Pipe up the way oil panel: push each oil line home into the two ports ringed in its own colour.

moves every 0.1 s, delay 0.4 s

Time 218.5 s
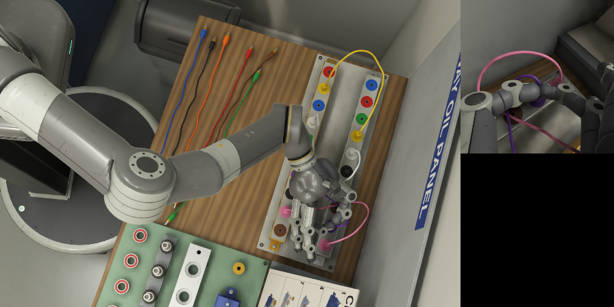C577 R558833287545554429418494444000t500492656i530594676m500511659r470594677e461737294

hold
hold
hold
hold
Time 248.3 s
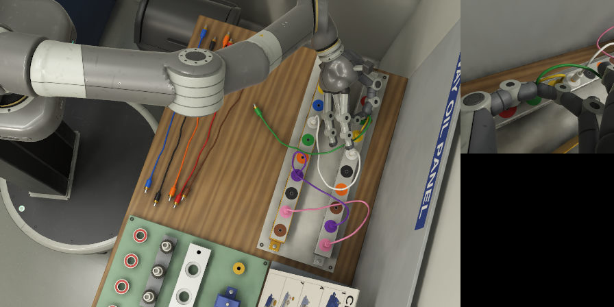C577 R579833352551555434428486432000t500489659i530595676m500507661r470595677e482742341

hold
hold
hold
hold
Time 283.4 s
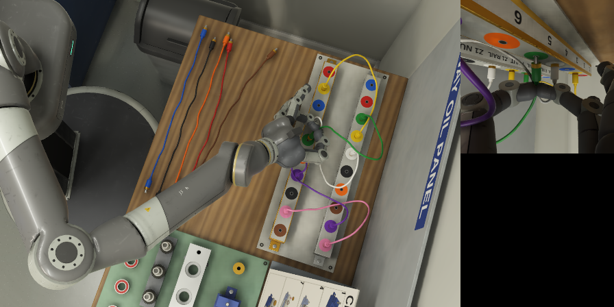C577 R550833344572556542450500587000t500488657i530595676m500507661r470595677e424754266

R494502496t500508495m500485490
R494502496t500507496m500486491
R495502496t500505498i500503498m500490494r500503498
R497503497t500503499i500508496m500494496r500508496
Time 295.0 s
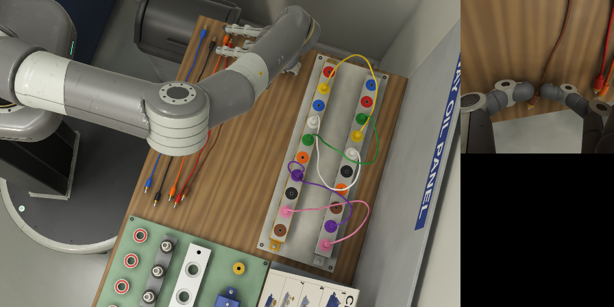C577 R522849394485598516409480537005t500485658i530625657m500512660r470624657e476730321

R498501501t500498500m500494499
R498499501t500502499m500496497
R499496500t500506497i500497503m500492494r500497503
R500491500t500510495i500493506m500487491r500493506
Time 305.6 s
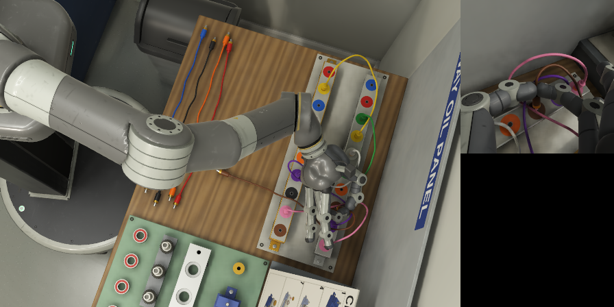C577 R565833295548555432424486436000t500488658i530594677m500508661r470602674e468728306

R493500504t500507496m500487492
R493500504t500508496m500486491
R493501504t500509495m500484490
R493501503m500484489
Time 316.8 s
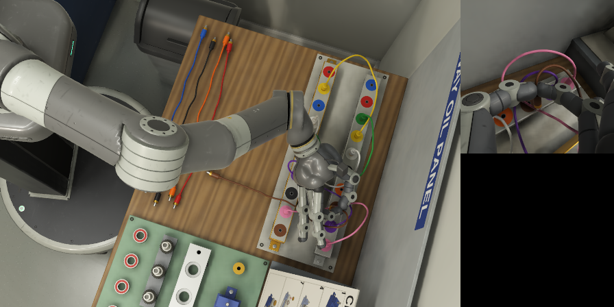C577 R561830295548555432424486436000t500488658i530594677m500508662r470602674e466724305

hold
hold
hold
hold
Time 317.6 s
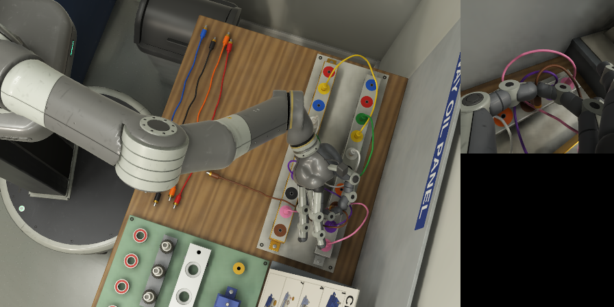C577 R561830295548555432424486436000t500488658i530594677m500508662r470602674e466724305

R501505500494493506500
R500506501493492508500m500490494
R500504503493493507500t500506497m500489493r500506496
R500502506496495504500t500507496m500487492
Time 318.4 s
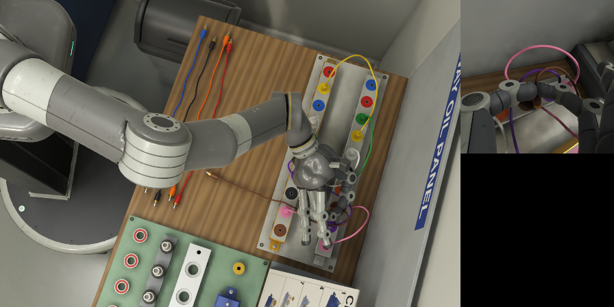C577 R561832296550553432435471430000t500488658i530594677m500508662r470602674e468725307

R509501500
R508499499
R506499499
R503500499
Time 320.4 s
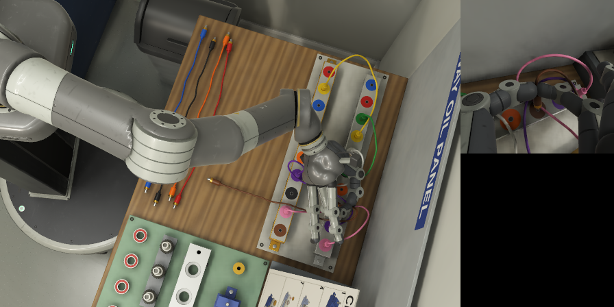C577 R567833297550553432435471430000t500488658i530594677m500508662r470607671e469728309

hold
hold
hold
R500497501
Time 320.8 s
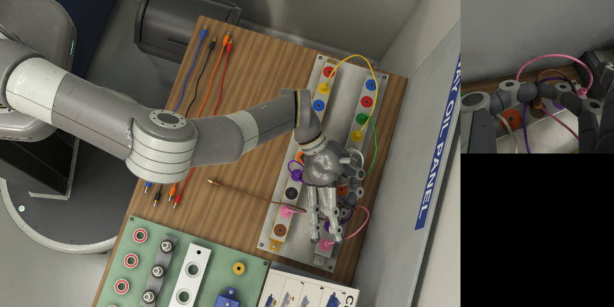C577 R567833297550553432435471430000t500488658i530594677m500508662r470607671e469728309

R500494503
R499493505
R499493505
R499495503
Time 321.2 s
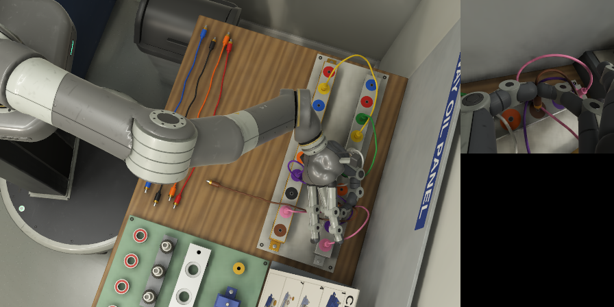C577 R566833297550553432435471430000t500488658i530594677m500508662r470607671e469728309

hold
hold
hold
R497490499501501499500
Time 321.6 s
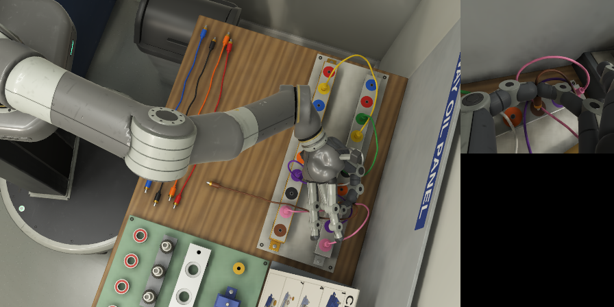C577 R566830299550553432435471430000t500488658i530594677m500508662r470607671e469725309

R494479498502503498500
R492471497503503497500t500505498m500490494e489478493
R491469496503503497500e487476492
R486469493503504498500t500505497e485473493
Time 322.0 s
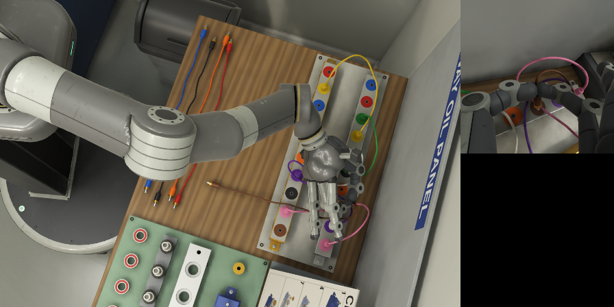C577 R566829299550554432435471430000t500488658i530594677m500508662r470607671e469724309

R482468492503504497500m500491494e482471492
R476470489502503497500e478470490
R471472486502503498500m500489493e474469489
R469475483503503498500t500506497m500488492
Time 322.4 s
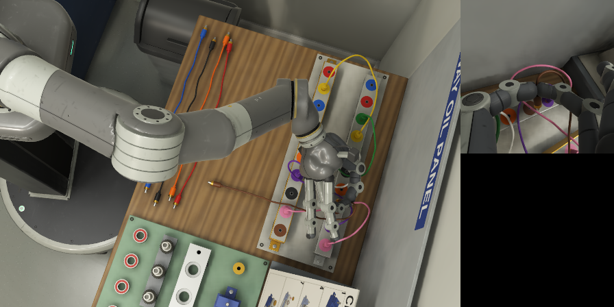C577 R561815297549554432430478432000t500488658i530594677m500508662r470607671e463713306

R469479481502503498500t500507496m500486491
R473495476501503498500t500508496m500485490
R479512472501502499500t500507496m500486491e486502483
R489526476t500506497m500488492e496515482
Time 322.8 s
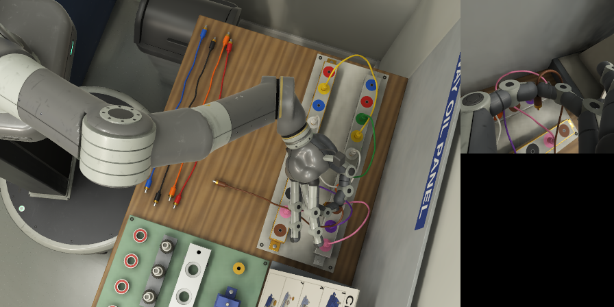C577 R549802292548555432426484434000t500488658i530594677m500508662r470607671e451699301

R497531486t500505497m500489493e506522488
R504532498t500506497m500488492e513525495
R508530505t500507496m500486491e517526499
R508524507t500508496m500485490
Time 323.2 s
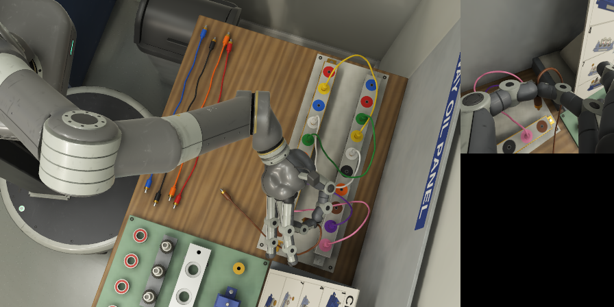C577 R540804282548555432424486436000t500488658i530594677m500508662r470607671e445698295

R506519506t500509495m500483489
R503510503m500483488
hold
R499500500m500482488
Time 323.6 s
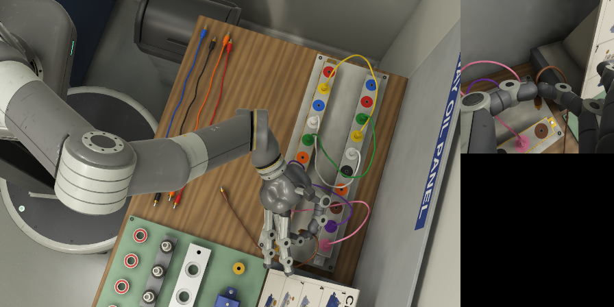C577 R542819281547555431424486436000t500488658i530594677m500508662r470607671e451709294

hold
Rt500506497m500486491
Rt500504498m500490493
Rm500489493
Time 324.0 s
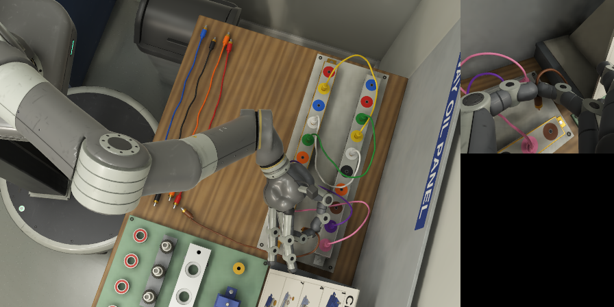C577 R543821282547555431424486436000t500489658i530594677m500508663r470607671e453711294

Rt500505497m500488492
Rm500490493
hold
hold
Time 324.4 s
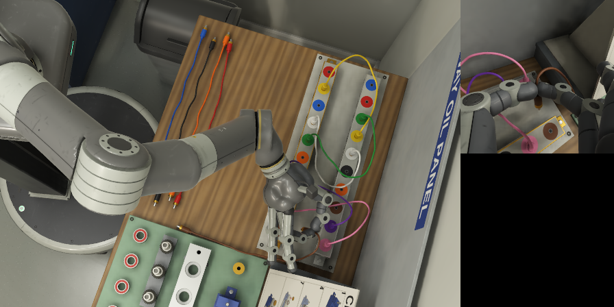C577 R543821282548555431424486436000t500488658i530594677m500508663r470607671e453711294

hold
hold
hold
hold
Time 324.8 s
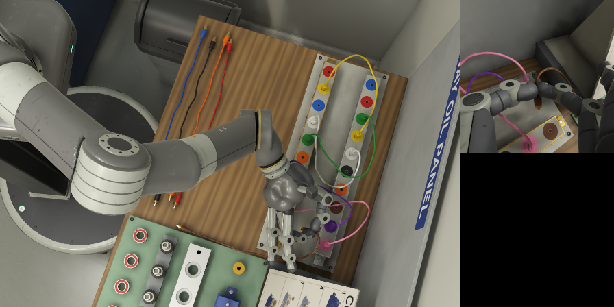C577 R543821282548555431424486436000t500488658i530594677m500508663r470607671e453711294

hold
hold
hold
hold
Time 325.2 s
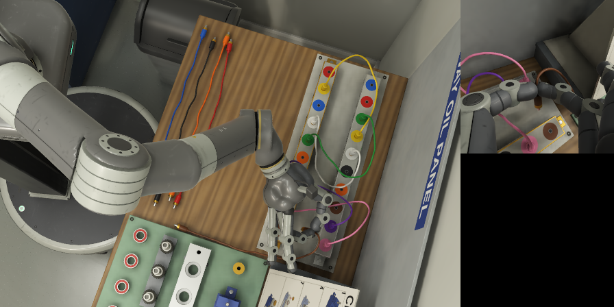C577 R543821282548555431424486436000t500488658i530594677m500508663r470607671e453711294

hold
hold
hold
hold
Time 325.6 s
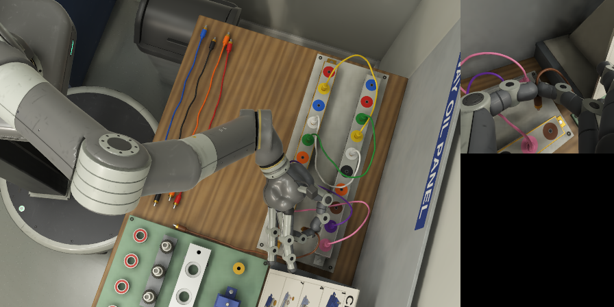C577 R543821282548555431424486436000t500488658i530594677m500508663r470607671e453711294

hold
hold
hold
hold
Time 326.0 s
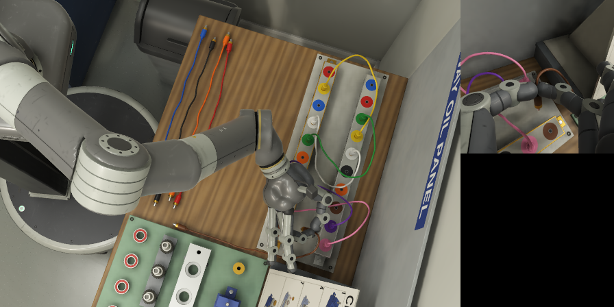C577 R543821282548555431424486436000t500488658i530594677m500508663r470607671e453711294

hold
hold
hold
hold
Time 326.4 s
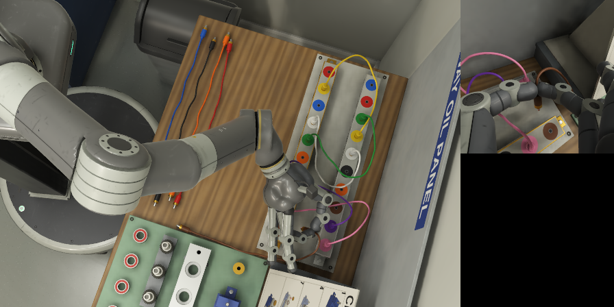C577 R543821282548555431424486436000t500488658i530594677m500508663r470607671e453711294

hold
hold
hold
hold
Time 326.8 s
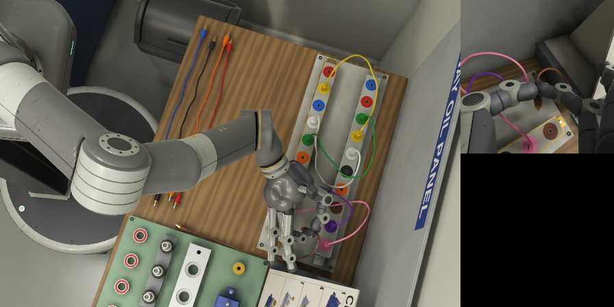C577 R543821282548555431424486436000t500488658i530594677m500508663r470607671e453711294

hold
hold
hold
hold
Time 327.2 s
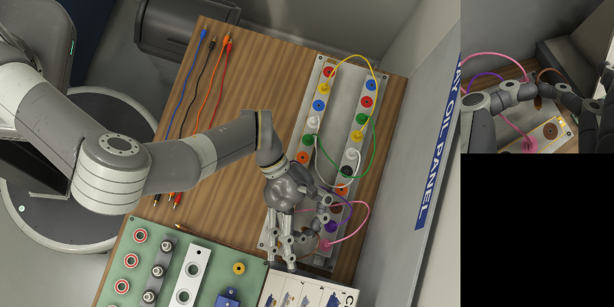C577 R543821282548555431424486436000t500488658i530594677m500508663r470607671e453711294

hold
hold
hold
hold
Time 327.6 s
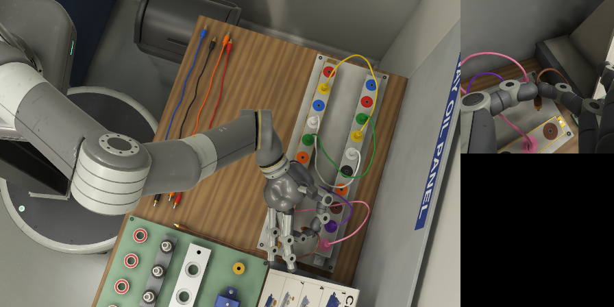C577 R543821282548555431424486436000t500488658i530594677m500508663r470607671e453711294

hold
hold
hold
hold
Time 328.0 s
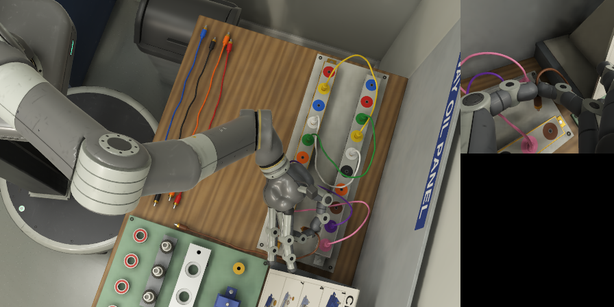C577 R543821282548555431424486436000t500488658i530594677m500508663r470607671e453711294

hold
hold
hold
hold
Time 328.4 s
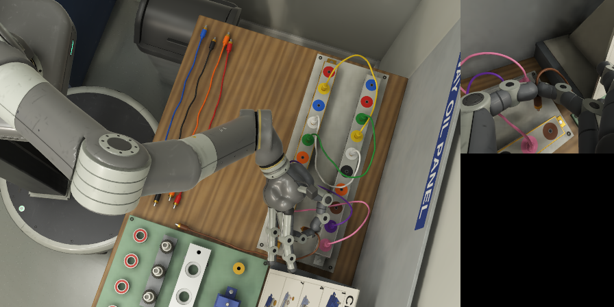C577 R543821282548555431424486436000t500488658i530594677m500508663r470607671e453711294

hold
R506493506
R514487512
R521488515m500489493
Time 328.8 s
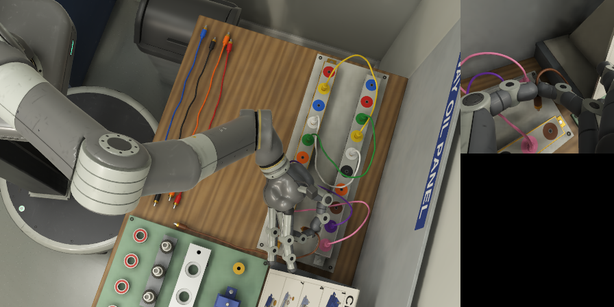C577 R543821282548555431424486436000t500488658i530594677m500508663r470607671e453711294

R525493515m500490493e511506510
R527499514e514513510
R528504512m500488492e516517511
R527508511500499500500t500506497m500487491
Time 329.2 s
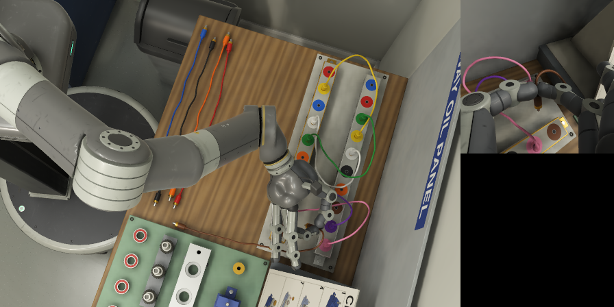C577 R549818286548555431424486436000t500488658i530594677m500508663r470607671e455710298

R523512510t500507496m500485490
R515515506t500508495m500484489
R507517503t500509495m500483488
R503517501m500482488
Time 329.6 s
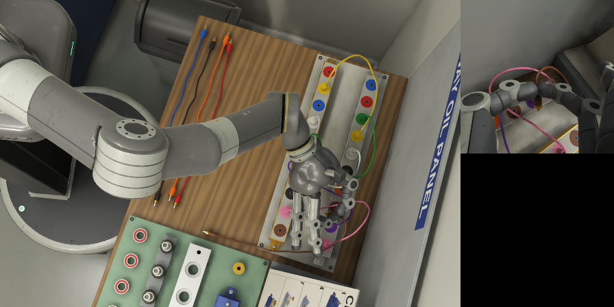C577 R561819292547555431424486436000t500488658i530594677m500508663r470607671e462717303

R501515501
R500509500
hold
Rt500508496m500484489
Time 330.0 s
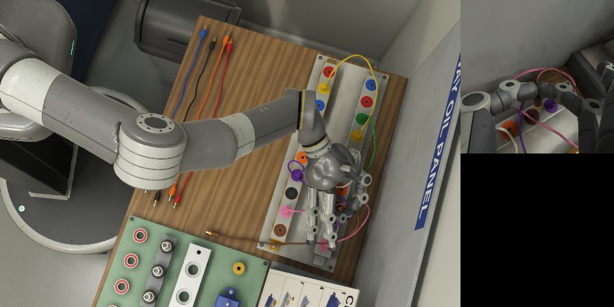C577 R566826294547555432424486436000t500489658i530594677m500508663r470607671e467724306

R499500500t500505497m500488492
Rt500505498m500490493
hold
hold
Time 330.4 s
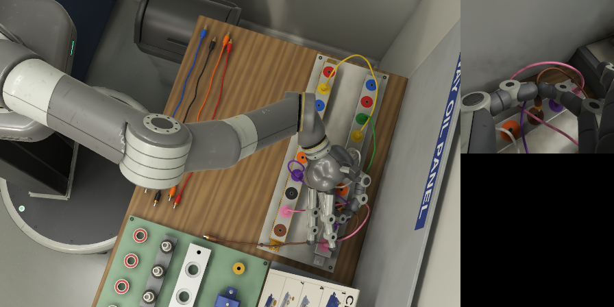C577 R566829294548555432425486436000t500489658i530594677m500508663r470607671e467726306

hold
Rt500505497
hold
hold
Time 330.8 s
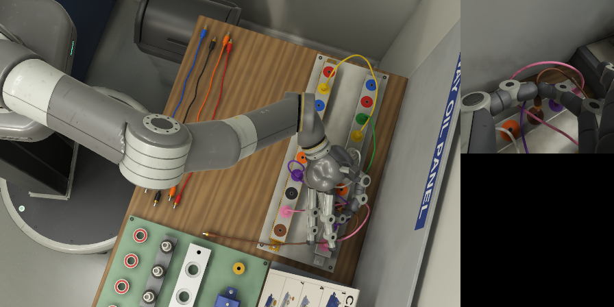C577 R566829294548555432425486436000t500488658i530594677m500508663r470607671e467726306

hold
hold
hold
hold
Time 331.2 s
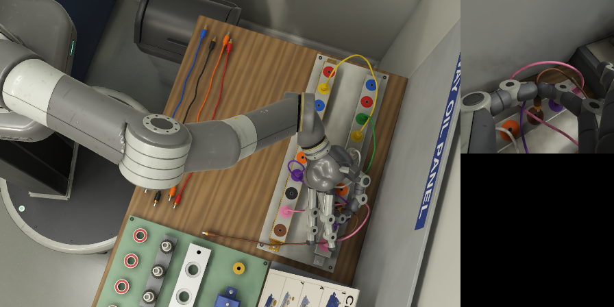C577 R566829294548555432425486436000t500488658i530594677m500508663r470607671e467726306

hold
hold
hold
hold
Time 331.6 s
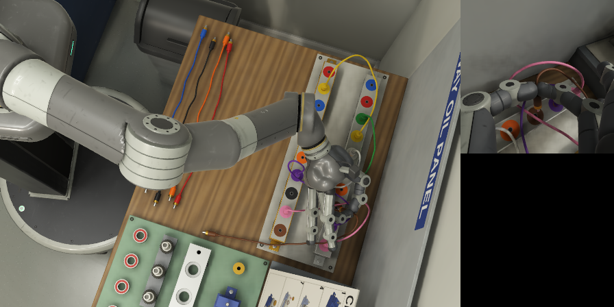C577 R566829294548555432425486436000t500488658i530594677m500508663r470607671e467726306

hold
hold
hold
hold
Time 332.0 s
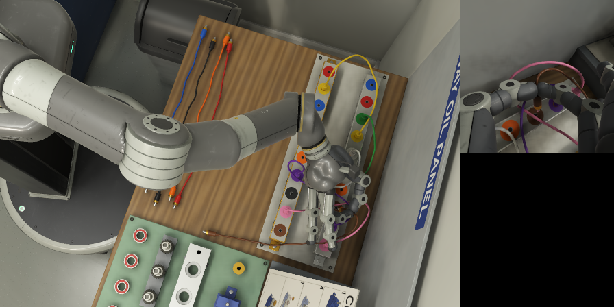C577 R566829294548555432425486436000t500488658i530594677m500508663r470607671e467726306

hold
hold
hold
hold
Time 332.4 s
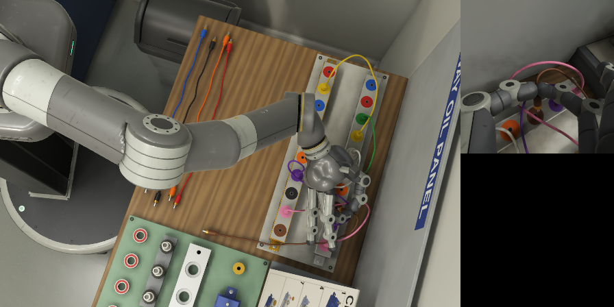C577 R566829294548555432425486436000t500488658i530594677m500508663r470607671e467726306

hold
hold
hold
hold
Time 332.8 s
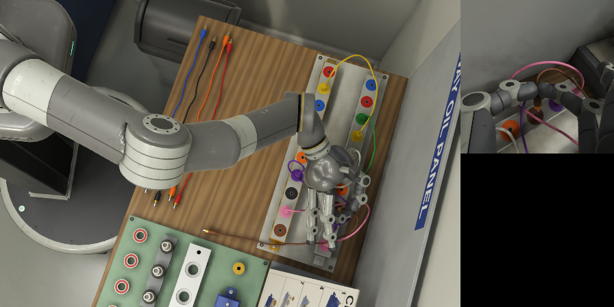C577 R566829294548555432425486436000t500488658i530594677m500508663r470607671e467726306

hold
hold
hold
hold
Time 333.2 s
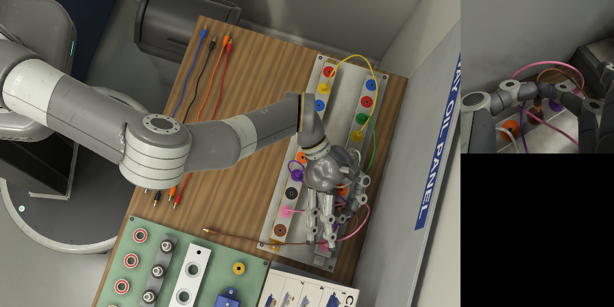C577 R566829294548555432425486436000t500488658i530594677m500508663r470607671e467726306

hold
hold
hold
hold
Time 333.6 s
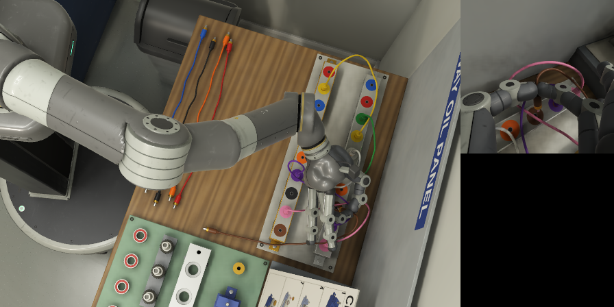C577 R566829294548555432425486436000t500489658i530594677m500508663r470607671e467726306

hold
hold
hold
hold
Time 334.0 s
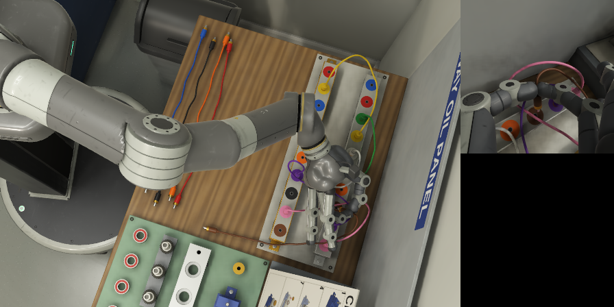C577 R566829294548555432425486436000t500489658i530594677m500508663r470607671e467726306

hold
hold
hold
hold
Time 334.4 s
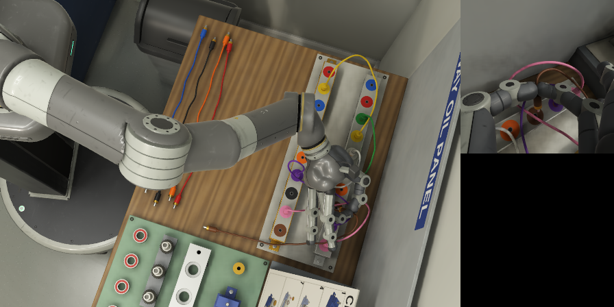C577 R566829294548555432425486436000t500489658i530594677m500508663r470607671e467726306

hold
hold
hold
hold
